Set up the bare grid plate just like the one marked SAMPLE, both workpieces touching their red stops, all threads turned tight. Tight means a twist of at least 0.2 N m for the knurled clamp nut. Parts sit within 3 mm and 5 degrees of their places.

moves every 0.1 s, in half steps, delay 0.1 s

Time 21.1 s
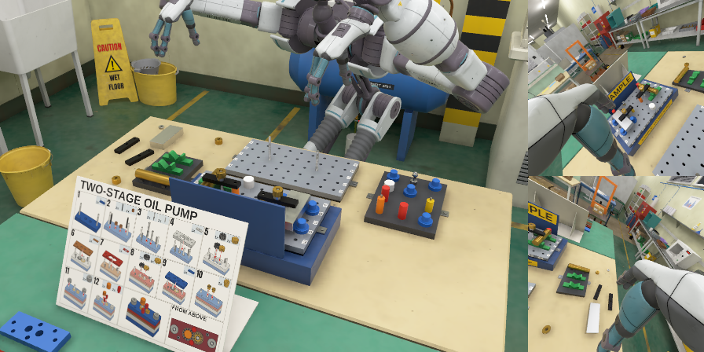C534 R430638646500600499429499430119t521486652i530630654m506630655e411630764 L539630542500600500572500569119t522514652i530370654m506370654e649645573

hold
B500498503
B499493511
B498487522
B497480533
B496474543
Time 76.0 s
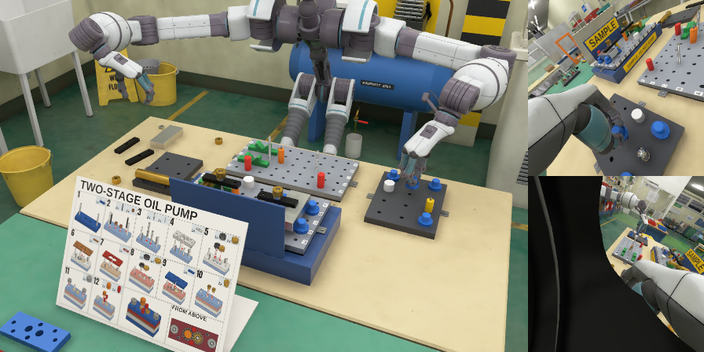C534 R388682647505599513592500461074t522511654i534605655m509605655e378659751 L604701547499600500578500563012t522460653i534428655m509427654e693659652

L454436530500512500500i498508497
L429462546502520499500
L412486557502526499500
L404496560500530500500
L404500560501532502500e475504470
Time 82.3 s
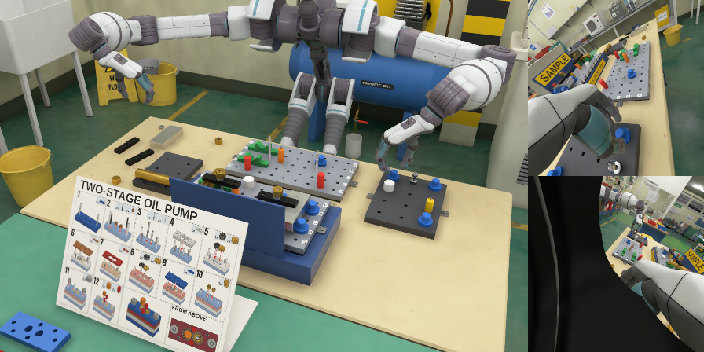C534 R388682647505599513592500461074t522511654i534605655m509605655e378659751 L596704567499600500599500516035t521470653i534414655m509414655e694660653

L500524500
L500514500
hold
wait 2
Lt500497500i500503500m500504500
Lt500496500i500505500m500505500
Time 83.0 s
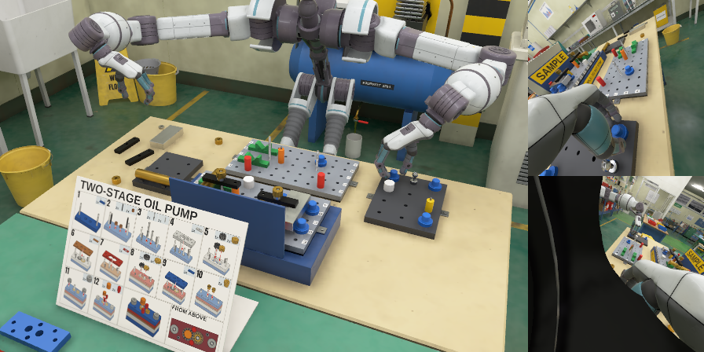C534 R388682647505599513592500461074t522511654i534605655m509605655e378659751 L596708567499600500599501516035t521470653i534414655m509414655e694661653

Lt500496500i500505500m500505500
Lt500496500i500505500m500505500
Lt500497500i500505500m500505500
Lt500497500i500505500m500505500
Lt500497500i500505500m500505500
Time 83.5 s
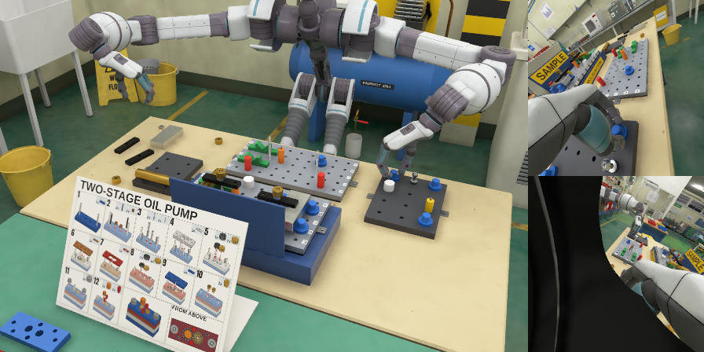C534 R388682647505599513592500461074t522511654i534605655m509605655e378659751 L596708567499600500599501516022t522464653i534422655m509422655e694661653

Lt500496500i500505500m500505500
Lt500496500i500505500m500500499
Lt499500500i500501500m500501499
Lt500494498i499503498m499504498
Lt501489497i498505498m499507498
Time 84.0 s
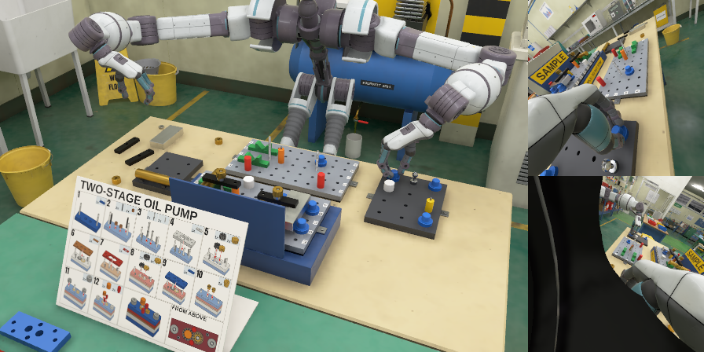C534 R388682647505599513592500461074t522511654i534605655m509605655e378659751 L596708567499600500599501516015t521462653i534427655m509425654e694661653

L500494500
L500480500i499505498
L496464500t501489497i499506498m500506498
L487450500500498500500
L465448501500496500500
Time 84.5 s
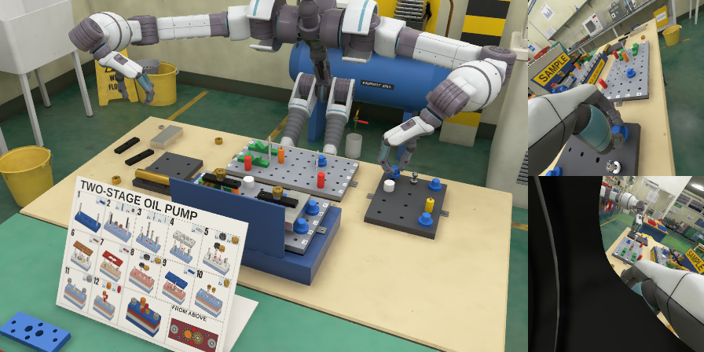C534 R388682647505599513592500461074t522511654i534605655m509605655e378659751 L596705567499600500599501516012t522460653i534427654m509427654e693660653

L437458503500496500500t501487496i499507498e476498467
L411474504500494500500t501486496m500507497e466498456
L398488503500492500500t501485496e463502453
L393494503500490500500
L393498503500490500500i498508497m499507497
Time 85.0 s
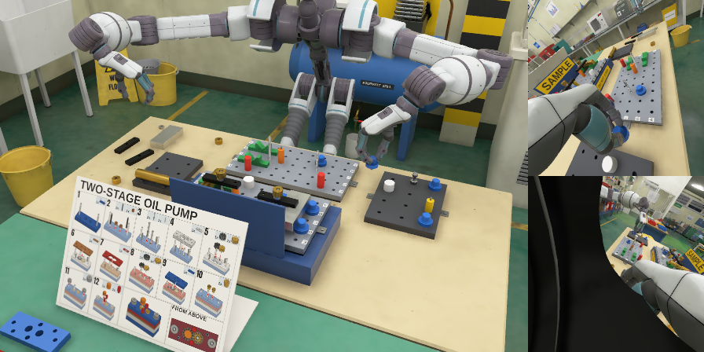C534 R388682647505599513592500461074t522511654i534605655m509605655e377659751 L576696568500600500598500521002t522453651i533431654m509431653e687660644

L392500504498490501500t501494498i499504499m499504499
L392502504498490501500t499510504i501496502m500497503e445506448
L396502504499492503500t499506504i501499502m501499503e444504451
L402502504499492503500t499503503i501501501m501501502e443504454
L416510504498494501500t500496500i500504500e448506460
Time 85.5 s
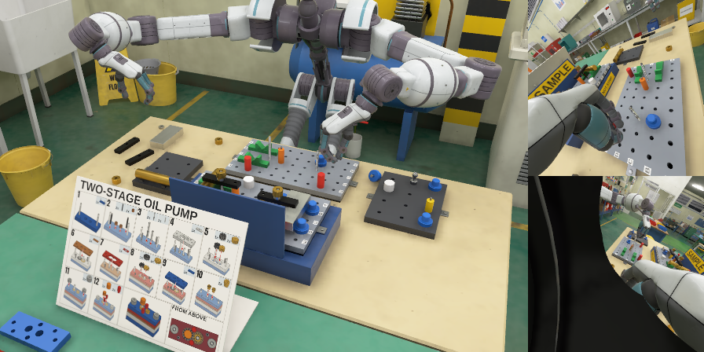C534 R388682647505599513592500461074t522511654i534605655m509605655e378659751 L548696569499600501596500530002t521454653i533431655m509433655e672662630

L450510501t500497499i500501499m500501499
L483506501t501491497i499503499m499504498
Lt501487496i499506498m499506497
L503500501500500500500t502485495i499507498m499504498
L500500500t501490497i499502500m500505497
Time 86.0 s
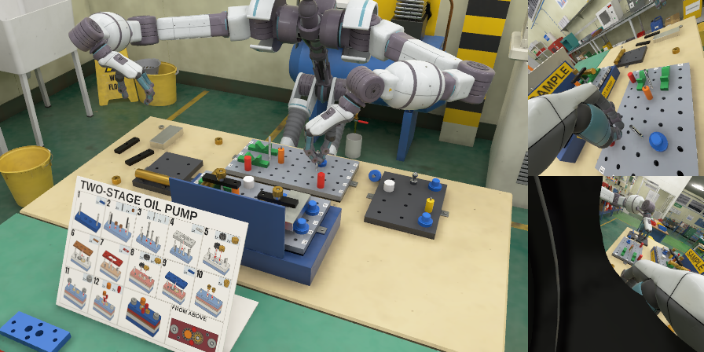C534 R388682647505599513592500461074t522511654i534605655m509605655e377659751 L539697570500600500595500532000t522448652i533435654m509436653e665663625

Lt500508502i501485504m499511488
Lt499534505i498462505m498516468
Lt496552503i491446500m497511452
Lt499547500i489455496m501499454
Lt502532496i492474494m502495474
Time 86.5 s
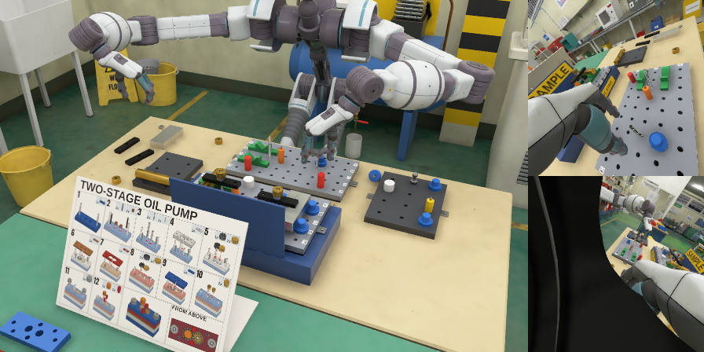C534 R388682647505599513592500461074t522511654i534605655m509605655e377659751 L539697570500600500595500532047t520487657i528389658m506451611e664663625

Lt502520495i496488496
Li498494498m501499497
Lt500506498
L500498500t500495501i499503501
L505488502496504497500t500490502i499508502
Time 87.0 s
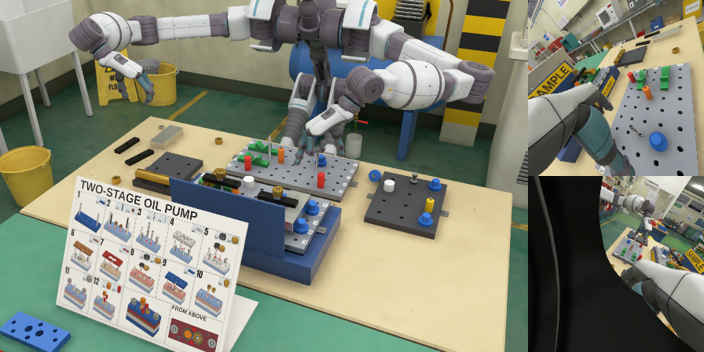C534 R388682647505599513592500461074t522511654i534605655m509605655e377659751 L539697570500600500595500532085t522513652i522371653m509446593e664663625

L512476503491508495500t500487501i500511501
L522472505486512493500t500488500i500511500
L530478508483516492500t500489500i500510500
L536486507482518491500t500490500i500509500
L541492507480520490500t500489500i500510500
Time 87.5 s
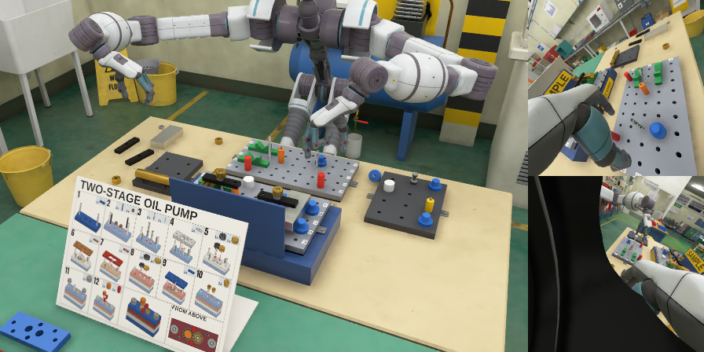C534 R388682647505599513592500461074t522511654i534605655m509605655e377659751 L544692570504599489598498522058t522495653i522388655m509446593e667661626

L539496508478520490500t500489500i500510500
L537498509478520490500t500489500i500510500
L535500508478520490500t500490500i500511500
L535500508478520490500t500502500i500501500
L535502508477520493500t500497500i500505500m500500499
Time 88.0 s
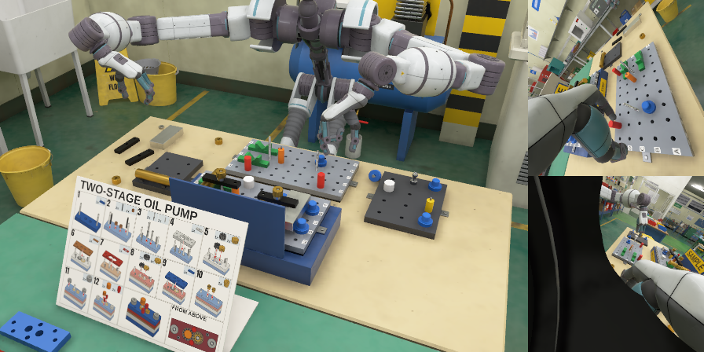C534 R388682647505599513592500461074t522511654i534605655m509605655e378659751 L554691571508594468600493505033t522479653i522405655m509446593e675659633

L535502508478520495500t500501500i500502500m499500500
L535502508478522495500t499496500i500505500m500500501
L535502508478522495500t500496500m500500501
L534504506476520496500t500498500i500504500
L534506506477520498500t500492499i501510499m500500497
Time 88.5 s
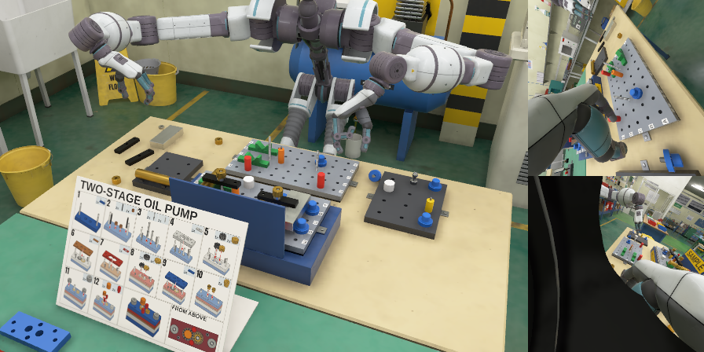C534 R388682647505599513592500461074t522511654i534605655m509605655e378659751 L562691572505586449599488490031t521478653i522408655m509446593e685659642

L534506506477520498500t500498500i500501500m499500500
L536506507475520498500i500498500m500500501
L536508507475520498500
L536510507476520500500
L536512505477522502500
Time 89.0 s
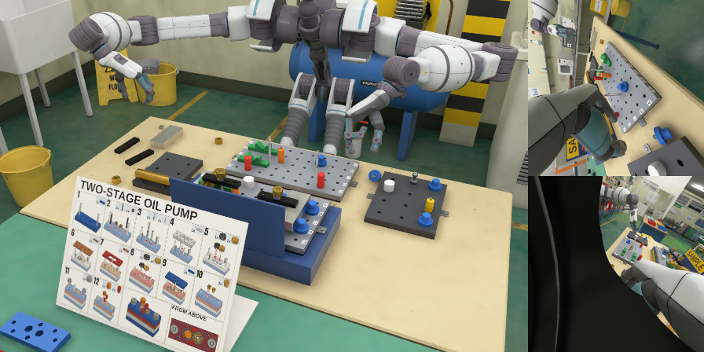C534 R388682647505599513592500461074t522511654i534605655m509605655e377659751 L572692573494571429595482474026t521474653i522410655m509446593e695658655

L536516505477522502500
L536522505477522502500
L534528506478520504500
L532534507478520504500
L529536504478520504500
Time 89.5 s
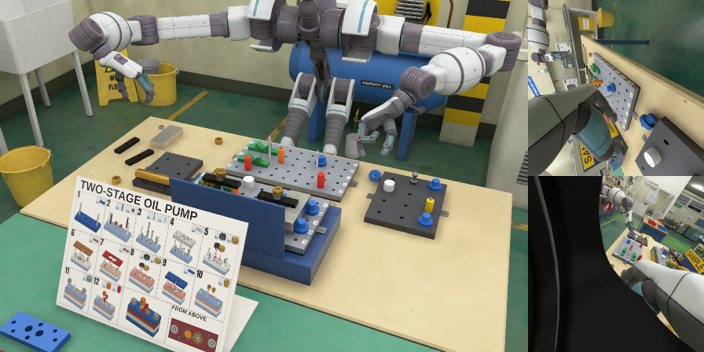C534 R388682647505599513592500461074t522511654i534605655m509605655e377659751 L581697574478554419589477461027t521475653i522410655m509446593e704654671

L523540502480520505500
L518542500483516506500
L512542501486510504500
L506534499492506502500
L500520500
